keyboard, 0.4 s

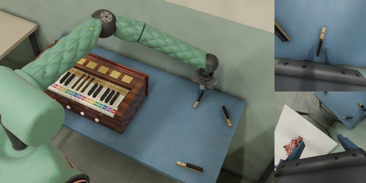R 556 806 615, -1 100 0, -40 0 92, 110. L 330 1191 1010, 0 100 0, -84 0 54, 30. Camera 1243, 1 76 65, 100 -1 0

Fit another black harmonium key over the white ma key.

L> d1 f12 s1
